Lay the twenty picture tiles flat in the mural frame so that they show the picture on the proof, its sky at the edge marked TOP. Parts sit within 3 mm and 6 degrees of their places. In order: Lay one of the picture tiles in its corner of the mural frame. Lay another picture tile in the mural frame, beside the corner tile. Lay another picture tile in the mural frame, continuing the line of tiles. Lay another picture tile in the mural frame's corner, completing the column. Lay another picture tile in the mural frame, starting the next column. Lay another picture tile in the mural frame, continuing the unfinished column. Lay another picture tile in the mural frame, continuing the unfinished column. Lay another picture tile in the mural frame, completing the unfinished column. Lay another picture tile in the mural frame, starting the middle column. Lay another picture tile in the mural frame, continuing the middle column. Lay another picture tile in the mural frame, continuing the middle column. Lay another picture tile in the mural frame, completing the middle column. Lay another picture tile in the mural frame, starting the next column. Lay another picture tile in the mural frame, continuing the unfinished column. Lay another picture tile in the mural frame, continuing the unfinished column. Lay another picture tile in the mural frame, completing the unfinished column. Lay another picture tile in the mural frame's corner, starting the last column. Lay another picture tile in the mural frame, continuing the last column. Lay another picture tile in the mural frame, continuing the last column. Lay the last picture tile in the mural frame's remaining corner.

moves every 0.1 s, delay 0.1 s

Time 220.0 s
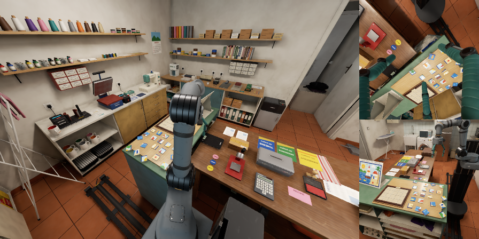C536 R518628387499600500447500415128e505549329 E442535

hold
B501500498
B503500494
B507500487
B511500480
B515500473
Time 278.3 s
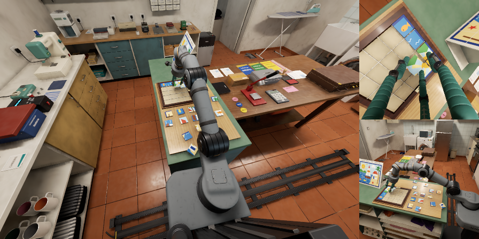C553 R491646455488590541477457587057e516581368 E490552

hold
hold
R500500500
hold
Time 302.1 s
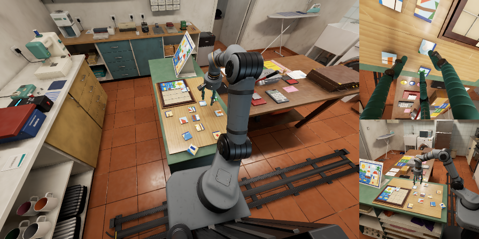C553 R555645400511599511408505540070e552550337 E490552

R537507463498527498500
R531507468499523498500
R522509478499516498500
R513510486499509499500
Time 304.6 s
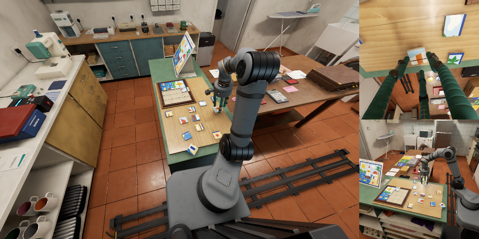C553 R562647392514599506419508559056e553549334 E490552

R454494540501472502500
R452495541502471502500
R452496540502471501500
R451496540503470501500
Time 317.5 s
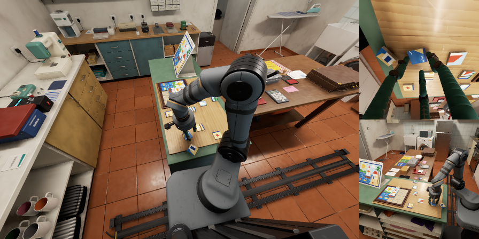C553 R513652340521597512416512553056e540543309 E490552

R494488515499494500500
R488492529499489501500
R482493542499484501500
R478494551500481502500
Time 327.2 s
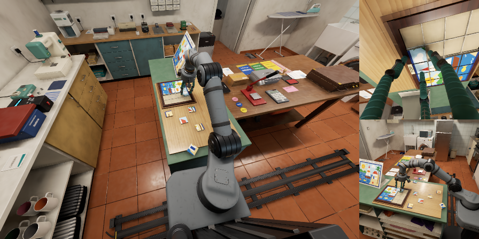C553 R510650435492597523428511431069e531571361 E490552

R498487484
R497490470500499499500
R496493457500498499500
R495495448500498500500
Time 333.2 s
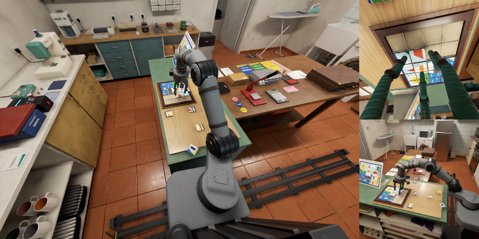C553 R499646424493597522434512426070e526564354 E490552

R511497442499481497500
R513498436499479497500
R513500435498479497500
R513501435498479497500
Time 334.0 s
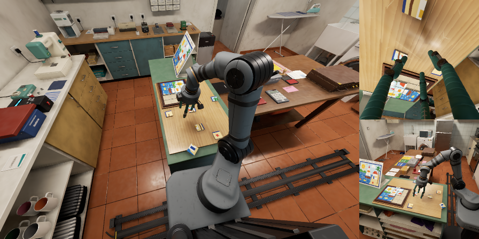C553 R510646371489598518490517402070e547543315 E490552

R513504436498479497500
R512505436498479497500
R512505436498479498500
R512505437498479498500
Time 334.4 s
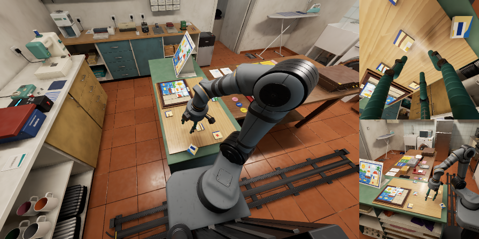C553 R516647343488598515522517404070e560541298 E490552

R511505442498481498500e528500474
R509506451498484499500e518498478
R506510456498487499500e508499479
R503512466498490500500e502500485
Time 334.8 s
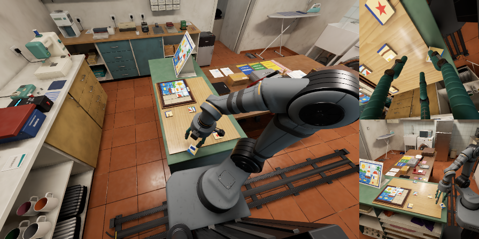C553 R520650323488598513543517411070e568541288 E490552

R500508486
hold
R499501501
hold
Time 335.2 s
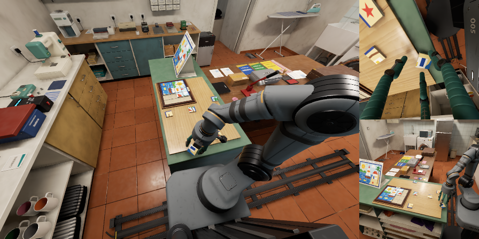C553 R520652320487599510546515413070e568541287 E490552

R499501500500500500500
R499505501501500499500
R499509501502501499500
R499508501e491502499
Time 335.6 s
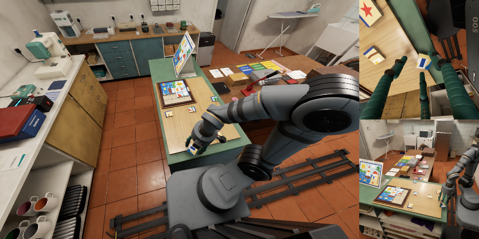C553 R520655320488599512546516413070e566541288 E490552

R500506501501500500481e493502498
Re497501499
hold
hold
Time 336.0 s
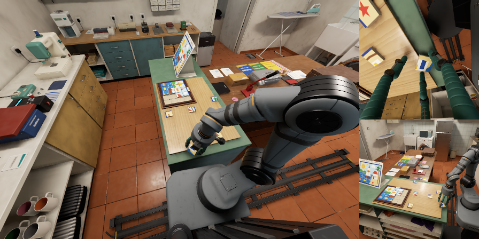C553 R520656320488598512546517413070e565542287 E490552

hold
hold
hold
hold
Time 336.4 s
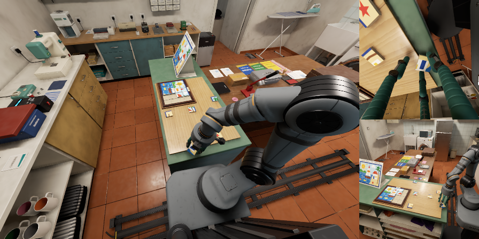C553 R520656320488598512546517413057e565542288 E490552

R500498500
R500488500
R500478502500501500500
R498479507499504500500
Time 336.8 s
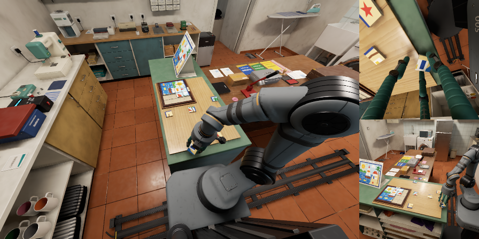C553 R520651320488598513546517413057e568541285 E490552

R496486515498510501500
R493491530497519502500
R491493543497528503500
R488495552496534503500
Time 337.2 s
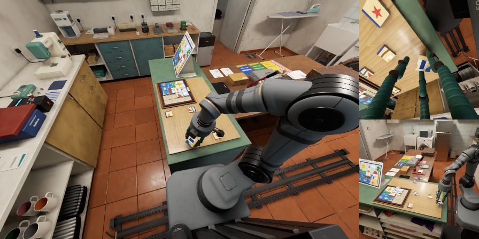C553 R517646332488599511520513403057e564542291 E490552

R486496556496536504500
R485497557497537504500
R484497557497538504500
R483498556497538504500
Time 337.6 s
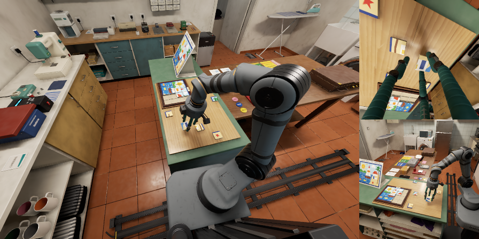C553 R511645356489599509465505406057e553546308 E490552

R482499557497538504500e479518541
R481500558497538504500e477521543
R481501557497538503500e477522542
R479501558497538503500
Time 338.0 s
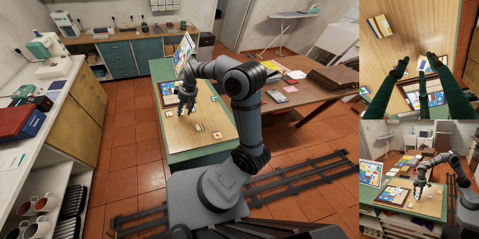C553 R502645380489599508420496440057e543554327 E490552

R478502558497539503500
R478503559498538503500
R478503558498537503500
R479504554498534503500
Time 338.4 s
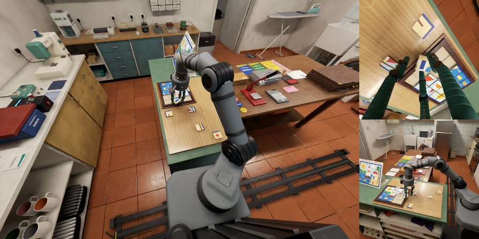C553 R493645405490599507401490493057e530566349 E490552

R481506547499530503500
R486508534500521502500
R492508521501513501500
R496505510501506500500
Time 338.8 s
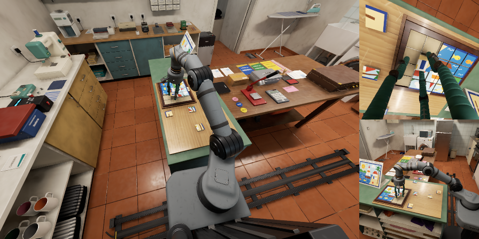C553 R487649420490599507404488526057e521576361 E490552

hold
hold
hold
R500503499
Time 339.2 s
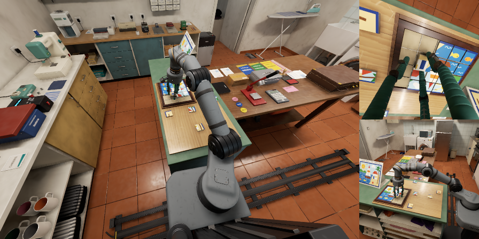C553 R487649421490599508404488527057e520577361 E490552

R500507500
R500507500501500499500
R500505500501500500510
R500502500500500500508
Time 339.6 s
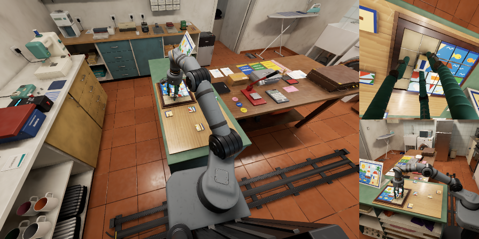C553 R487652421491599509404489527057e520577361 E490552

hold
hold
R500499500500499500505
R500494500
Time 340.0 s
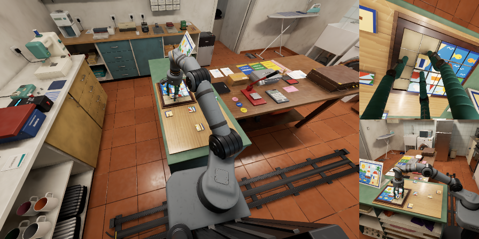C553 R487652421491599508404489526065e520578361 E490552

R501489499
R504487494500502499500
R511489488500503499500
R521491477500504498500
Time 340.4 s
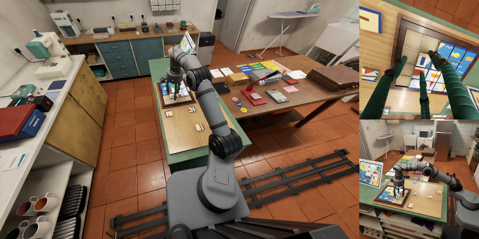C553 R489647418492599509405489528070e522574359 E490552

R531493466499506497500e527477472
R537494458499507496500e530476467
R540496455499508495500
R541497454498509495500
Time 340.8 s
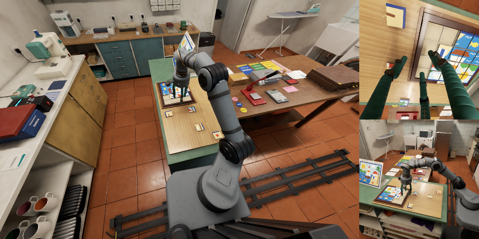C553 R504645402498600510408495538070e534563344 E490552

R541498453498509495500
R541499454498508495500
R541499454499508495500
R541500454499509495500
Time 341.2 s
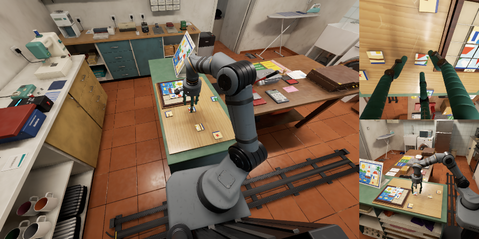C553 R522644383506599509413501549070e546553327 E490552

R541502454498509495500
R541503454498508495500
R541503454499508495500
R541504454500509494500
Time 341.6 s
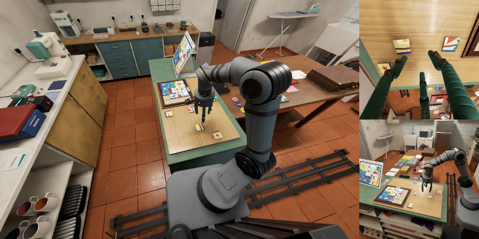C553 R540645363514599508420506560070e557547310 E490552

R540505455500509494500
R536506459499508495500
R531506465499506496500
R522508475499504497500
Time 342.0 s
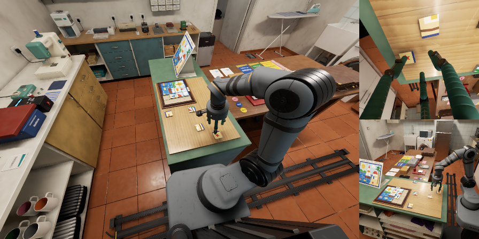C553 R555647345521597507428511568070e564543296 E490552

R514509485500503498500
R506507494
hold
hold
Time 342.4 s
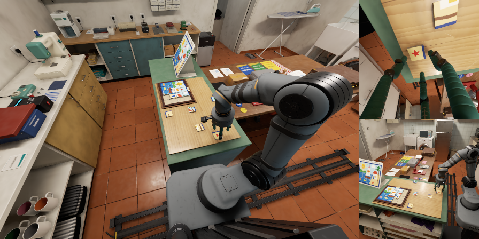C553 R559650341523597507430512570070e566543294 E490552

hold
R500506500499501500500e498504501
R500511499
R501510499
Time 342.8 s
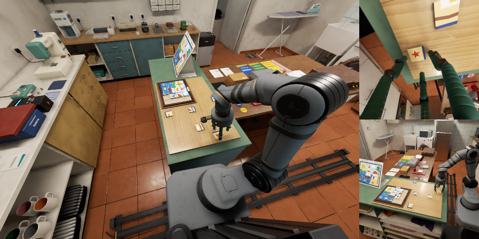C553 R559652341524597506430513571070e564544295 E490552

R500506500500500500481
R500504500
hold
R500500500
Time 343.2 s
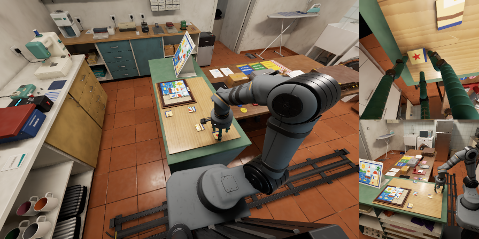C553 R559654341524597506431513571059e564545296 E490552

hold
hold
R500498500
R500492500
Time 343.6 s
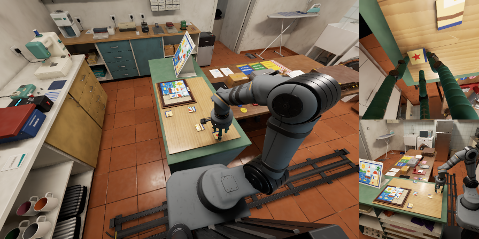C553 R559654341524597506430513571056e564545296 E490552

R499487501
R495486506500497501500
R488488513499493501500
R476491526498487501500
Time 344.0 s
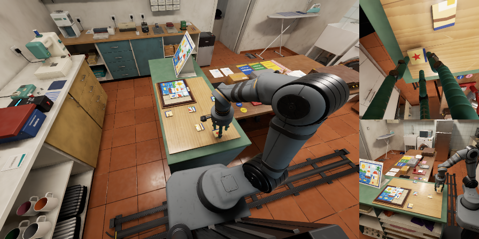C553 R557648344522597507427512567056e565544295 E490552

R465493538498482501500
R457495545499478502500
R453495549499475503500
R452495550500474503500
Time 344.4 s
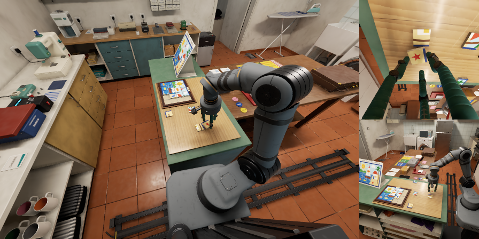C553 R539646362516598509409511540056e556547310 E490552

R451496550500474502500
R451497550501475502500
R451497550502475502500
R451498549502474502500
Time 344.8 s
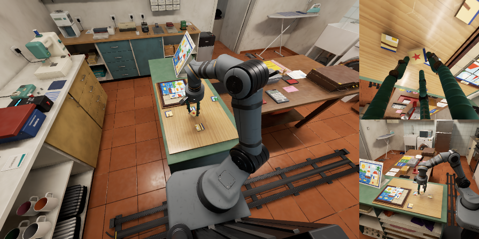C553 R518644383509599513400509504056e543553326 E490552

R450499549503474501500
R450500549503475501500
R450500548504475501500
R450501548504474501500e467527533
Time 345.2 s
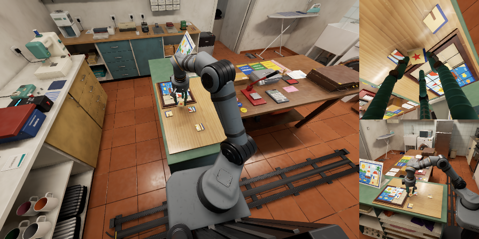C553 R496644403502599517406508466056e528561342 E490552

R451501547505475500500
R455503543505477500500
R461504537505480500500
R473506527504486500500
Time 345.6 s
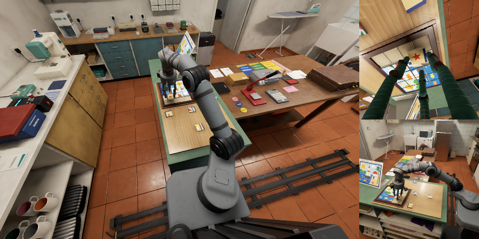C553 R476646421495598521423510436056e513573355 E490552

R485507517503492500500
R494504508
hold
hold
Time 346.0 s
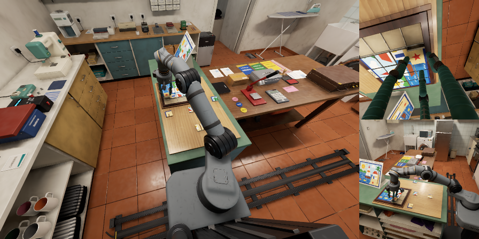C553 R472648425494597523428512431056e509577358 E490552

R500500500
hold
R500504500
R500508499
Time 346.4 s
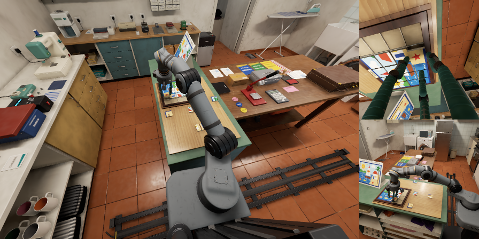C553 R472648425494597523428512431056e509577358 E490552

R500508499
R500506500500499500510
R500503500500499500508
R500501500500500500500
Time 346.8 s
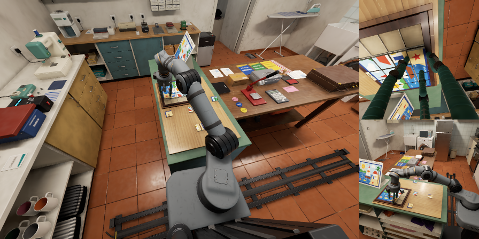C553 R472651425494597523429512431060e509578358 E490552

hold
R500499500500500500506
R500494500
R502489500
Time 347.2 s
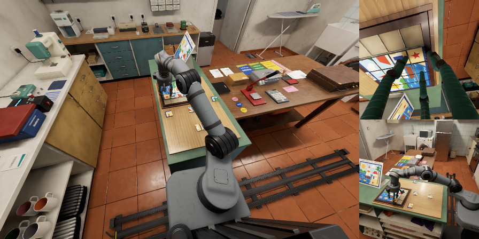C553 R472650425494597523429512431069e509577358 E490552

R508488500500499499500
R517489499499498498500
R532492498498497497500
R546494498497495496500
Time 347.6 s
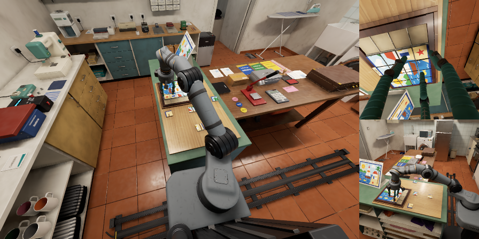C553 R479646425496597522431513429070e513574357 E490552

R557496497496493495500
R561497496496493494500
R562499496496493494500
R562499496495492494500e531497502
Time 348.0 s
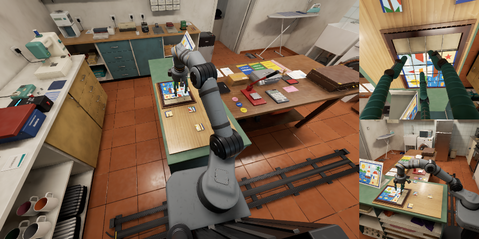C553 R505644424501599517440514421070e527568356 E490552

R563501496495492494500
R562502496495493494500
R562502496495493494500
R562503496495493494500
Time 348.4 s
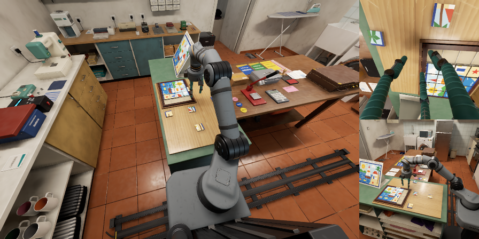C553 R532645423508599511451513414070e540567357 E490552

R563505496495493494500
R562506496495493495500
R555506496495493495500
R547507497496494496500
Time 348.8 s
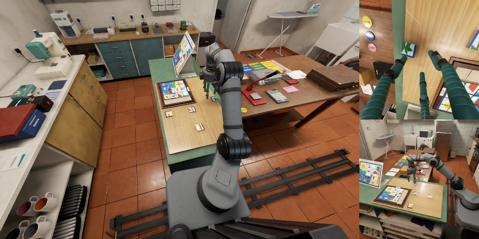C553 R558647421514599505462510408070e552569358 E490552

R533509499497496497500
R521510499498498498500
R508506500
R502502500
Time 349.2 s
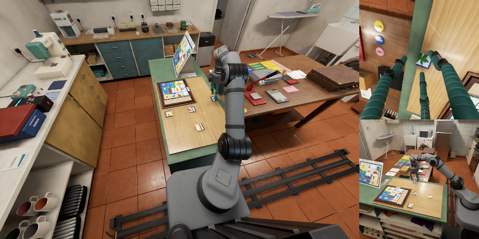C553 R568651421516599502466508406070e556571360 E490552

hold
hold
R499506501
R499512501
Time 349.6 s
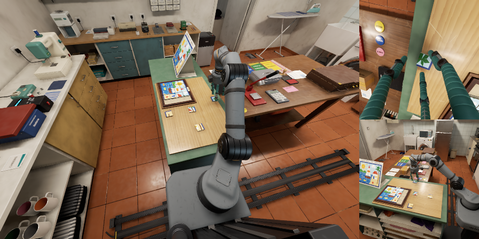C553 R568651421517599503466508406070e556571360 E490552

R500512501
R501507501500500499481
R501503500
hold
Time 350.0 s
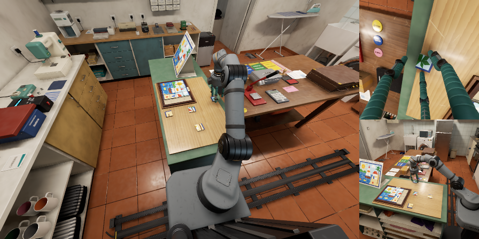C553 R568655421518598502466508406062e556573361 E490552

hold
hold
hold
R500499500
R499492500
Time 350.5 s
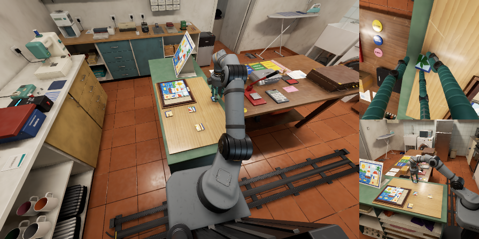C553 R569655421518598503466508406056e556572360 E490552

R499486500500501501500
R497486499501505501500
R495490498502510501500e500498497
R488492497503520503500
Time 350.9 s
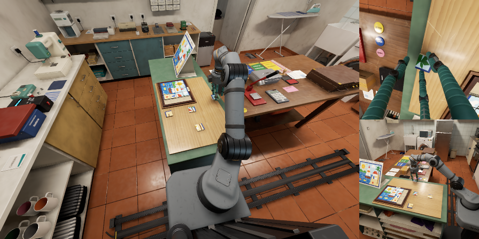C553 R567650421517599503459510409056e556571359 E490552

R483493495503529504500
R478496494504535505500
R476498494504538505500
R476498494503539505500
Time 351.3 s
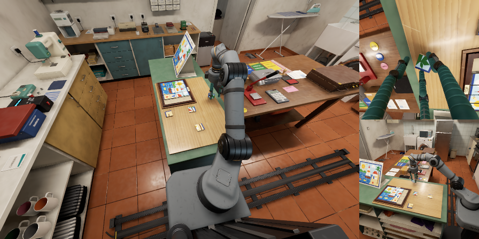C553 R559648418511599502420510441056e553569358 E490552

R474498494502540506500
R473499495502540505500
R472498496502539505500e493498498
R472498497501539505500e494501499
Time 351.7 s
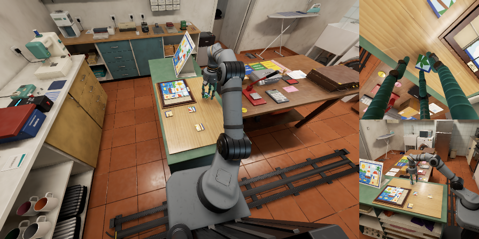C553 R547647416504600500400504496056e550568357 E490552

R472498497500540505500
R472499499499540505500
R471499499499540504500
R471499500498540504500
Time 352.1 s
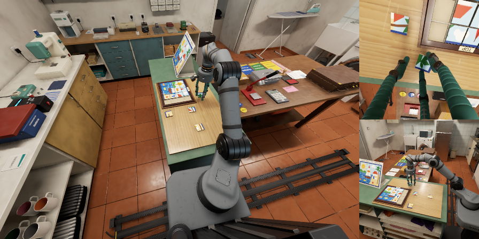C553 R535646415497600498416499554056e546568358 E490552

R471499501498540504500
R472500503497540504500
R473500504496540504500
R473500504495539503500
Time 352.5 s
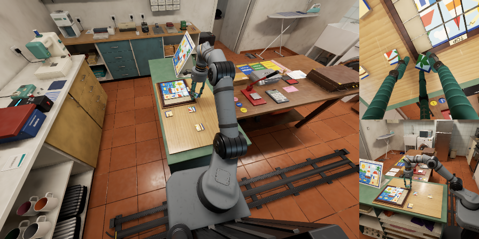C553 R522646416490599497462499592056e541569360 E490552

R474501504495539503500e490508507
R476502505495535503500e492509506
R481502504495531503500e493507506
R487504504497522502500e496505504
